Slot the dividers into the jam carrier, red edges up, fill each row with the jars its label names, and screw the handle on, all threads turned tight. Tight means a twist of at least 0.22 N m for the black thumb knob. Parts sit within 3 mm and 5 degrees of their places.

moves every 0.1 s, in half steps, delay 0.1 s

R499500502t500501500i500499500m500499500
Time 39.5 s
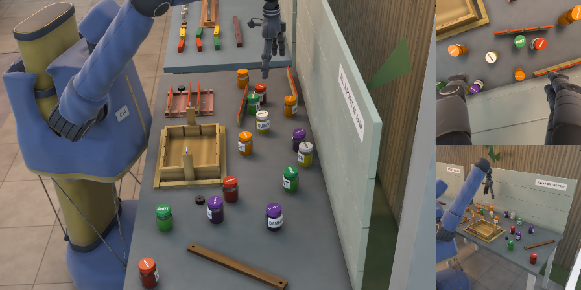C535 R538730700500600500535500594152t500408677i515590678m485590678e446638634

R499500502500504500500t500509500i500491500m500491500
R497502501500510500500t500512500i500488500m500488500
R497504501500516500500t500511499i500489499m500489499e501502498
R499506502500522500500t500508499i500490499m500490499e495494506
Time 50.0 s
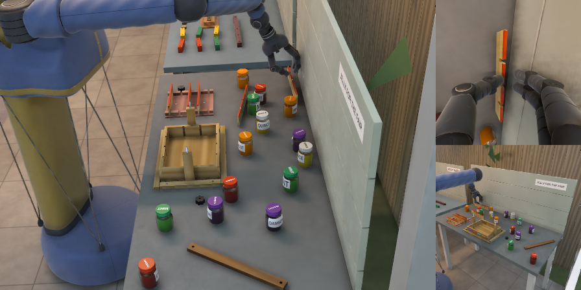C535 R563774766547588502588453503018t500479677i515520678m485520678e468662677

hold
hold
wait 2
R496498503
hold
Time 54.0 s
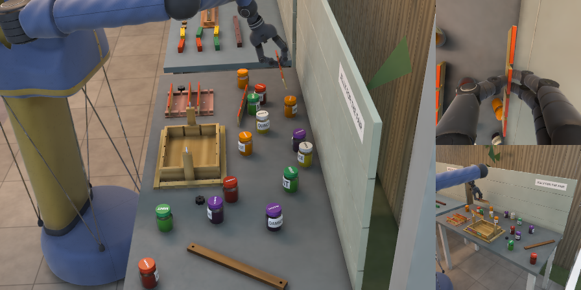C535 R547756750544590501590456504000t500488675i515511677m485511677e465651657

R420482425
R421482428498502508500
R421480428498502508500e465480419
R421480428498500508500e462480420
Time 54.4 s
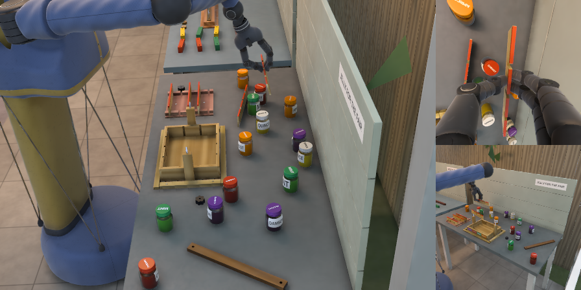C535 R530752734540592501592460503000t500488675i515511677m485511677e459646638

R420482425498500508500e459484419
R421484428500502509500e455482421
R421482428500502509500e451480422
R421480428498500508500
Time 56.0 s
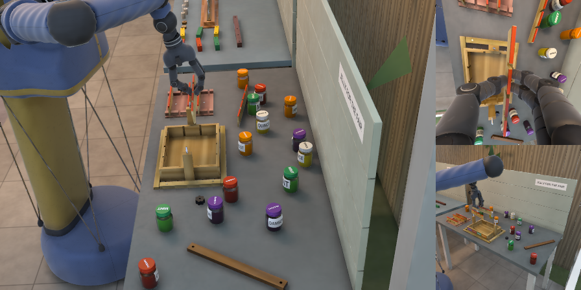C535 R464736667524597501597476502000t500488675i515511677m485511677e403629572

R444546449499502506500e445522463
R460574463501502507500e473550472
R478594481500500509500t500515493i500487494m500487493e505560485
R491598496499500506500e526560497
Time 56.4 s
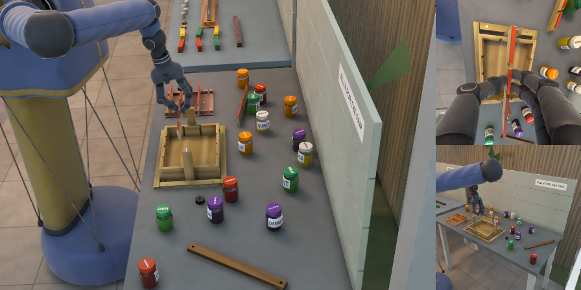C535 R454749656519598502598481502000t500488675i515511677m485511677e391632564

R496586503498500504500e530550503
R498566504499500502500
R499540502
R499520502499500502500
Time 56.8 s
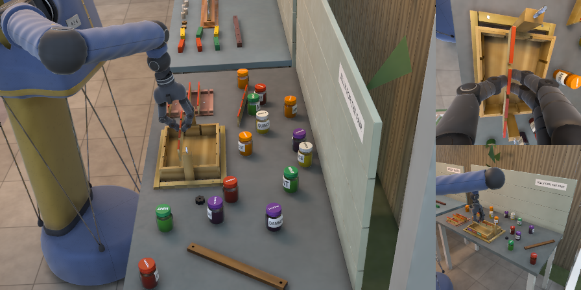C535 R453766656516599501599484502000t500488675i515511677m485511677e396643564

hold
R498502504500500500500
hold
hold
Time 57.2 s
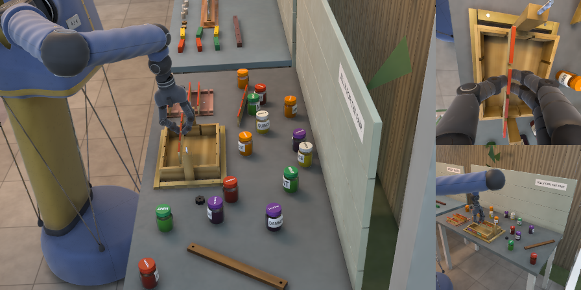C535 R453768656515599501599485502000t500488675i515511677m485511676e397645564

R499498502
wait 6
R496502503498500504500
R496504503497500505500
R496504503499500506500
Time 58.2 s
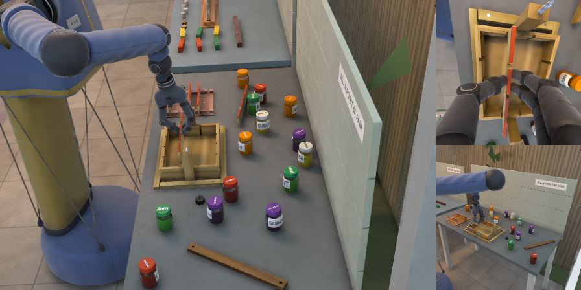C535 R453768656515599501599485502000t500488675i515511677m485511676e398645564

R497504501
R499506502499502502500
R501508503
R505504503
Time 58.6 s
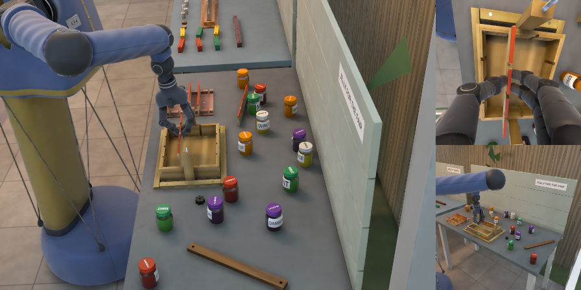C535 R453770656511599500599489502000t500488675i515511677m485511676e399646565

R507504503
R504506506
R497506505
R494504504
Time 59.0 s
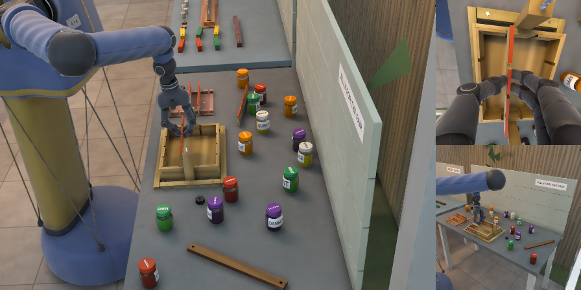C535 R454771656511599500599489501000t500488675i515511677m485511677e401647566

R492504503
R489504504
R492506503
R499508502
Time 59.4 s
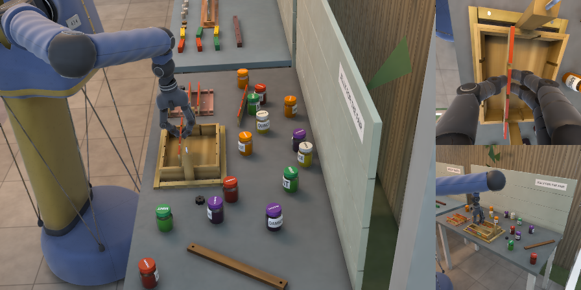C535 R452772656511599500599489501000t500488675i515511677m485511676e401647566

R502508501
R502508501
R502504501e500498500
hold
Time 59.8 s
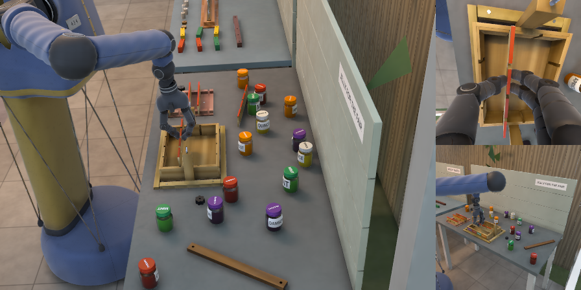C535 R453774656511599500599489501000t500488675i515511677m485511676e401649565

R499498502
hold
hold
R499510502
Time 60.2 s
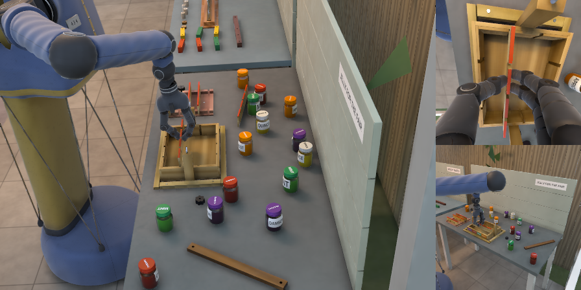C535 R453774656511599500599489501000t500488675i515511677m485511676e401648566

R499520502501498498500
R499524502503498499500
R499522502503500499500
R499518502
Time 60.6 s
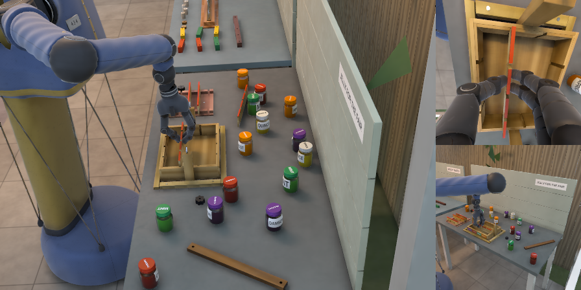C535 R453778656511599501599489502000t500488675i515511677m485511676e401651565

R500512500
R500510500
R499508502
hold
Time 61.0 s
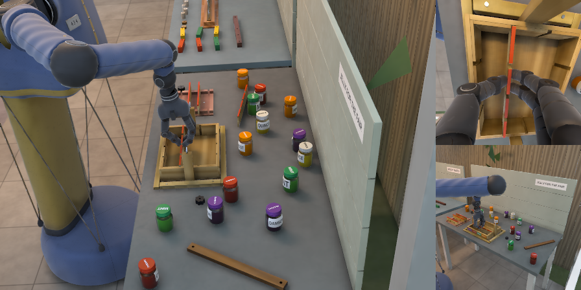C535 R453781656512599502599488502000t500488675i515511677m485511676e401654565

hold
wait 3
R500500504
hold
hold
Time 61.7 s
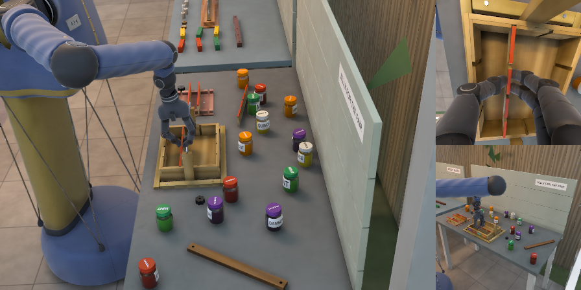C535 R453782656512599502599488502000t500488675i515511677m485511676e401654565

Ri500486494m500488495
hold
R499500502
R499502502
R499504502
R499498502
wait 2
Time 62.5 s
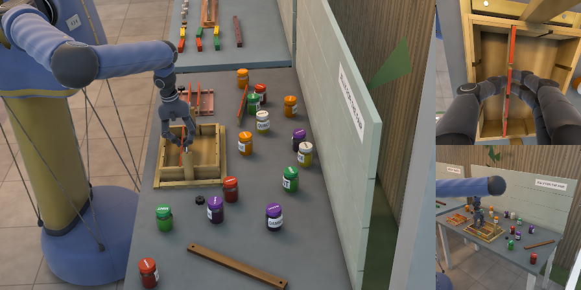C535 R453782656512599502599488502000t500488675i515511677m485511676e401654565

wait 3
R498500504500500500500t500512495i500489495m500490496
Rt500504498i500496498m500496498
Rt500499500i500501500m500501500
Rt500498500i500502500m500502500
Rt500497500i500503500m500503500
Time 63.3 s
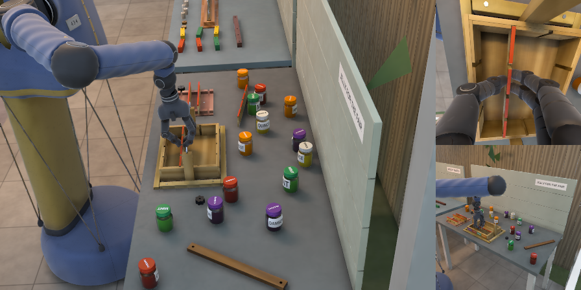C535 R453782656511599502599488502003t500487676i515513677m485512677e401654565

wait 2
Rt500498500i500502500m500502500
Rt500497501i500502501m500502501
Ri500502501m500502501
Rm500502501
Ri500501500
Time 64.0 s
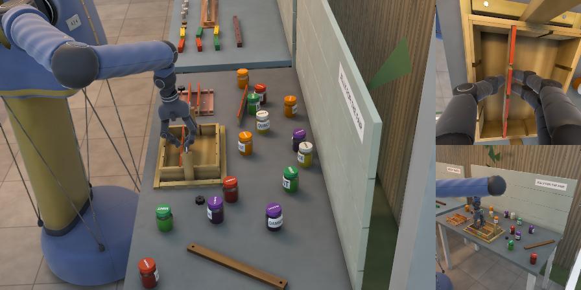C535 R453782656512599502599488502012t500482677i515517678m485517678e401655565

hold
R499496502
R499482502
R498464504500498500500
R500458504500490500500
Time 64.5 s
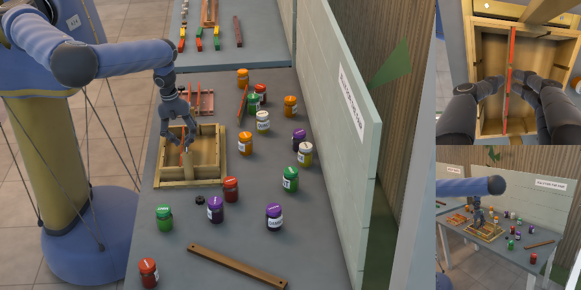C535 R453780656511599502599488502013t500481677i515517678m485517678e401654565

R505462504500480500500
R511468510500470500500
R515472516499466502500e505478504
R519478520499464502500e515480511
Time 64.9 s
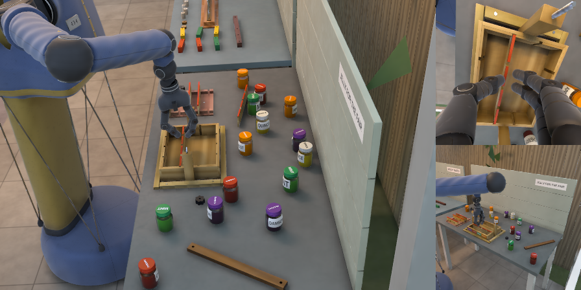C535 R454772657511599504597488519013t500481677i515517678m485517678e399649564

R523484522500462500500e516486512
R525488523500462500500e520490514
R527490524500462500500e522492515
R527490524500462500500e522492515
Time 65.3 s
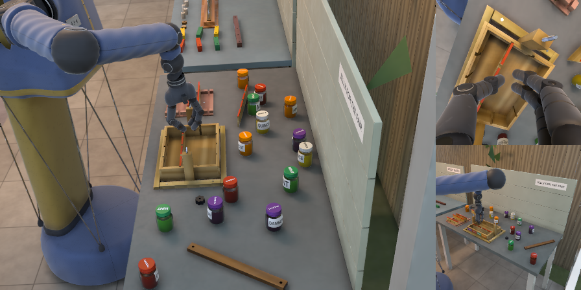C535 R460769662509599507588489546013t500481677i515517678m485517678e403645567

R525492523500464500500e522492515
R525494523498464499500
R527496524499462497500
R527496526501462498500
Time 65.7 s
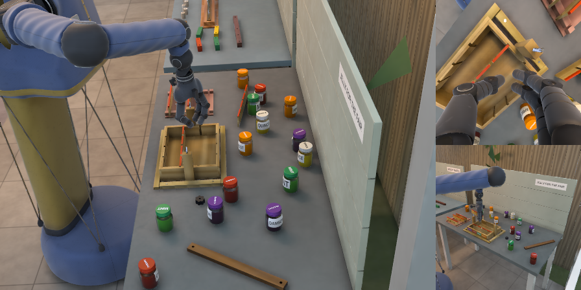C535 R465767667506599508571490569013t500481677i515517678m485517678e409644572

R527496524500464500500
R527496524500464500500e528488524
R526496525500462500500
R527496524498462499500
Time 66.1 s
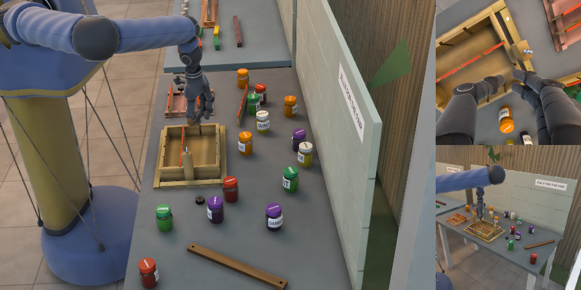C535 R471766672504599510549489586013t500481677i515517678m485517678e415642577

R527496524498464499500
R527496524501464498500
R524496524501462498500
R524498524500462500500e529486532
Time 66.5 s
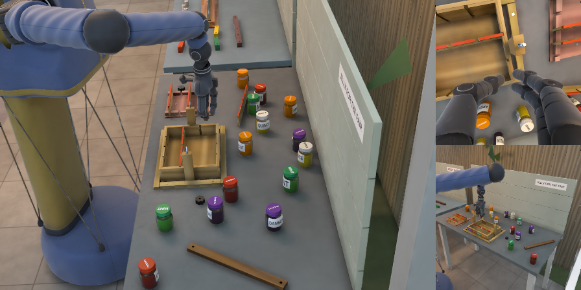C535 R477766677501599511522489597013t500481677i515517678m485517678e421641582

R526496525498464499500
R528496524498464499500
R527496524500462500500
R527496524501462498500
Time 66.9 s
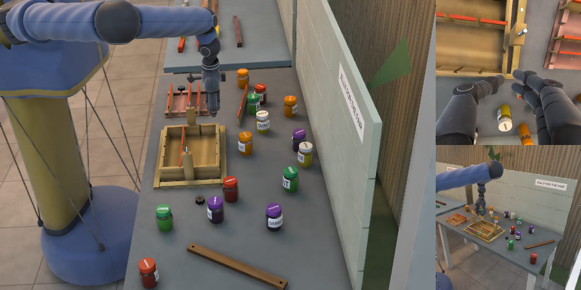C535 R483765682498599510494490599013t500481677i515517678m485517678e428638590

R526496525501464498500
R526496525498464499500e530484539
R526496525498464499500e530482540
R526496525501462498500e526486539
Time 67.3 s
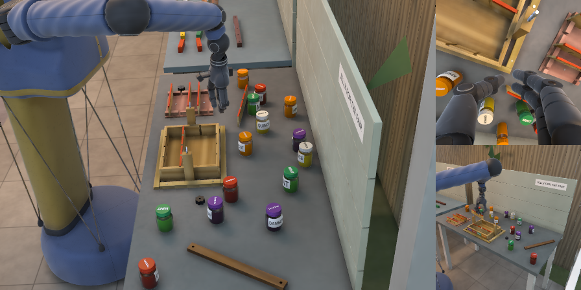C535 R489764687495599509466490594013t500481677i515517678m485517678e434635598

R527500524501462498500
R527498524500464500500
R526498525498464499500
R526500525498462499500
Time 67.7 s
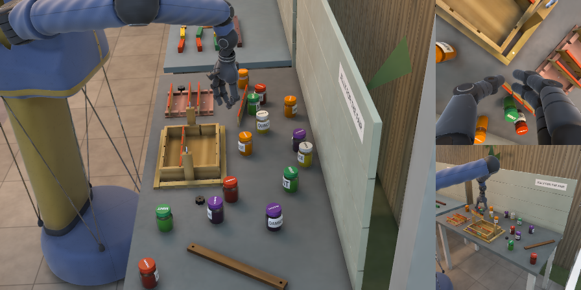C535 R495764692493599508441489580013t500481677i515517678m485517678e439633606

R526504525501462498500
R524506524501464498500
R523508522498464499500e526490548
R525512523499462497500e525490550
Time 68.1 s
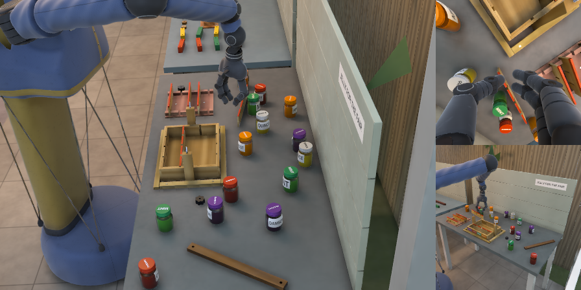C535 R501765697491599505421490560013t500481677i515517678m485517678e445631615

R522516524501462498500e523496544
R516522517500464500500
R514526513501464498500
R507526508499470497500
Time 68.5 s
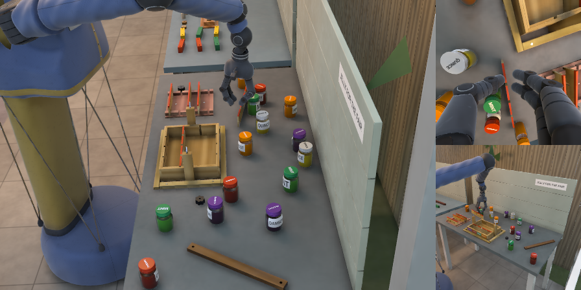C535 R505770701490599503407490535013t500481677i515517678m485517678e450630626

R502522505499476497500
R498514504500484500500
R497508501500492500500
R499502502
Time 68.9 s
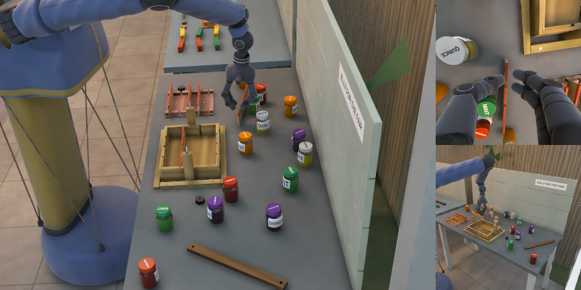C535 R506774701490599501402490519013t500481677i515517678m485517678e452631630

hold
hold
hold
R500512504
R501526503
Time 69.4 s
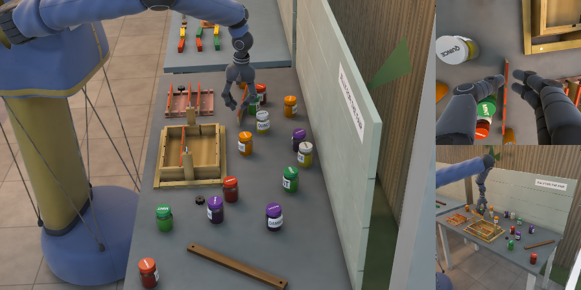C535 R506774701491600501402491519013t500481677i515517678m485517678e452631630

R501534503
R499534502t500501500
R498528504i500499500m500499500
R498522504e506510507
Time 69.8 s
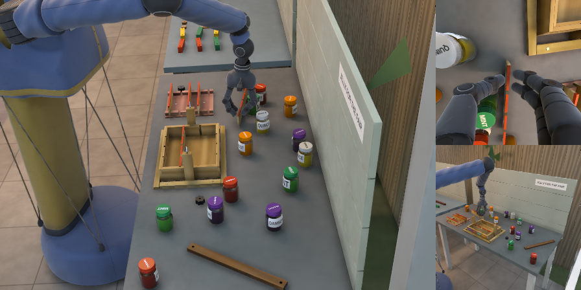C535 R506782702490600501402490519013t500482677i515517678m485517678e454636630

R499510502e504502506
hold
hold
Rt500504500i500497500m500497500
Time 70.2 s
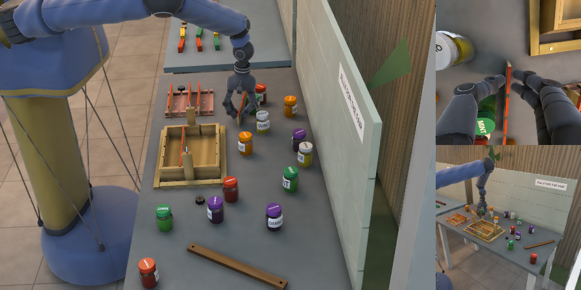C535 R506784702490600501402490519011t500482677i515517678m485516678e454637631

R499500502t500505500i500496500m500496500
Rt500505500i500496500m500496500
Rt500505500i500496500m500496500
Rt500500499i500495500m500501500
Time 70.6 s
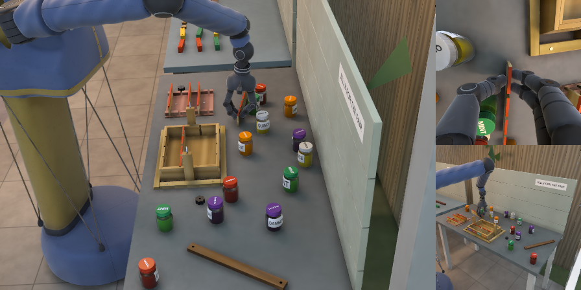C535 R506784702490600501402490519004t500487677i515513678m485513678e454637631

Rt500506497i500496498m500495498
Rt500514494i500491496m500490496
Rt500520491i500488494m500486494
hold
